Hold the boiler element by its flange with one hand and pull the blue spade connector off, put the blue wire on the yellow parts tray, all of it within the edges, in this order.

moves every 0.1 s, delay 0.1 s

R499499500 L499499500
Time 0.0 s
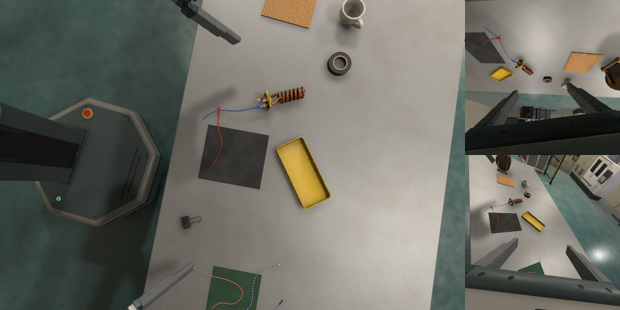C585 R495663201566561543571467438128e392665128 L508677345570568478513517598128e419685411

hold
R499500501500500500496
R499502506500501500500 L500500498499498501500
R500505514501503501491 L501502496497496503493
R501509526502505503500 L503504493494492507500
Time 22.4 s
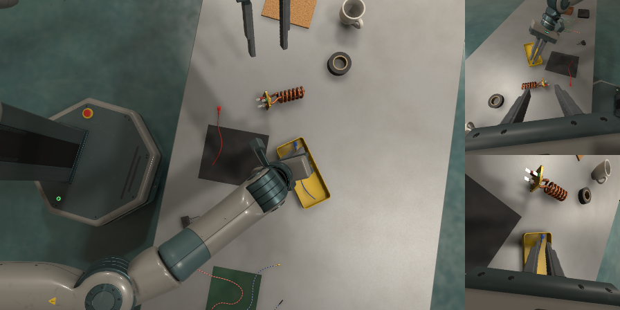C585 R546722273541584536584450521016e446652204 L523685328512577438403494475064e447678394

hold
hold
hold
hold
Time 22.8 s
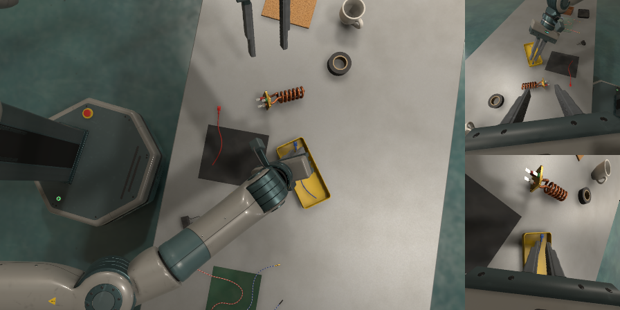C585 R546722273541584536584450521016e446652204 L523685328512577438403494475064e447678394

R498498499
R497495498
R495491497
R492484494
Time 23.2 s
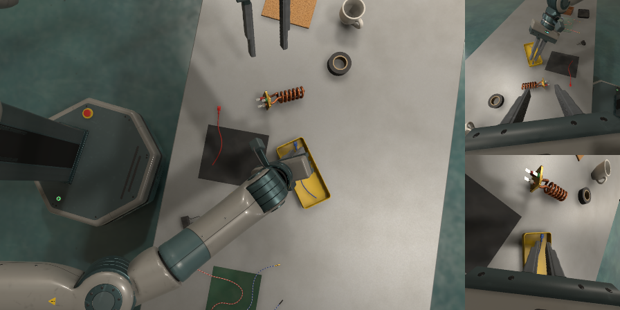C585 R546722272541584536584450521016e446652204 L523685328512577438403494475064e447678394

R489476492500500500507
R483466489
R478458488501500500511
R471451487
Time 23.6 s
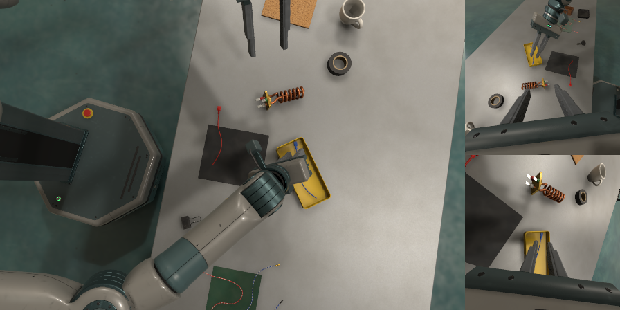C585 R544715270541584536584450521023e446648197 L523685327512577437403494475064e447678394

R466447486500500500510
R464446485500500501500 L499498499
R464447486500500501505
R469455488
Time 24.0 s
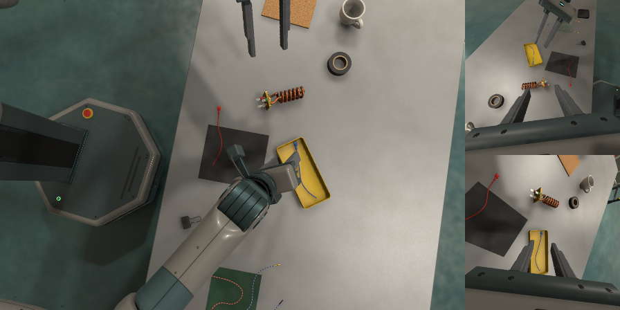C585 R534699266542584536584450520044e444638183 L523685327512577437403494475064e447678394

R475464491
R484478494
R491487497
hold
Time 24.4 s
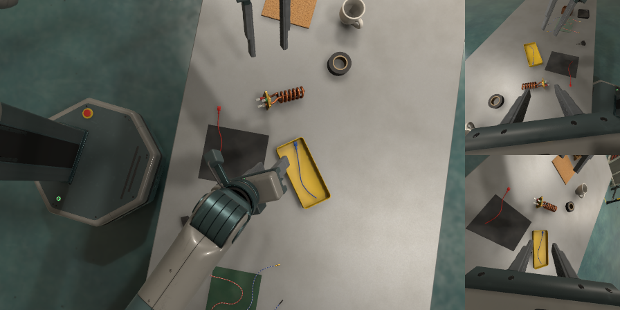C585 R525686263541584536584450520049e441631174 L523685327512577437403494475064e447678393

hold
hold
hold
R498499499
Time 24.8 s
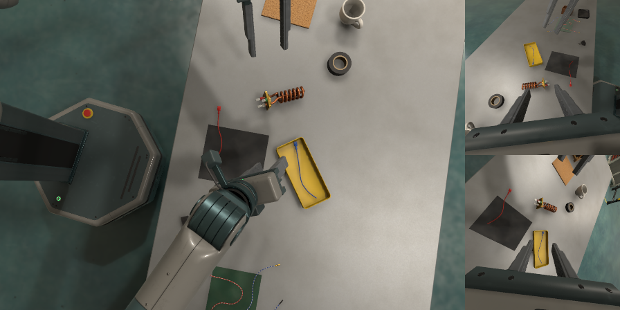C585 R525685262541584536585450520049e441630173 L523685327512577437403494475064e447678393

hold
hold
hold
hold
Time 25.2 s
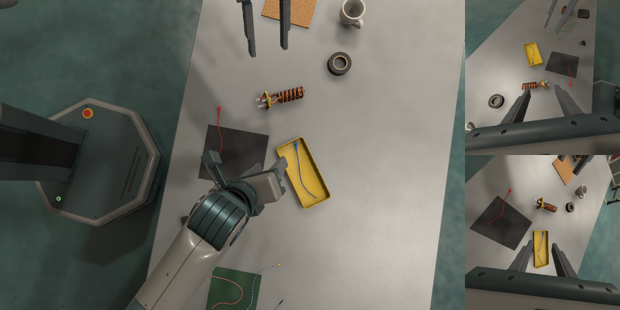C585 R525685262541584536585450520049e441630173 L523685327512577438403494475064e447678393

hold
hold
hold
hold
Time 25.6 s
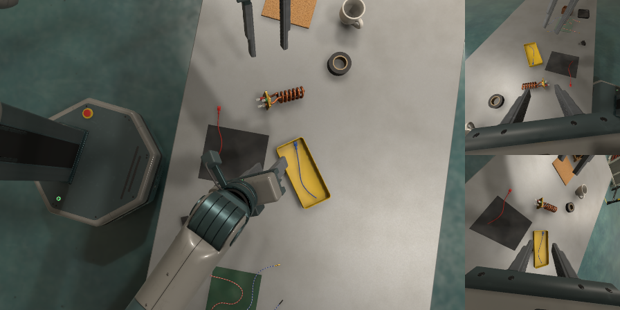C585 R525685262541584536585450520049e441630173 L523685327512577438403494475064e447678393

done
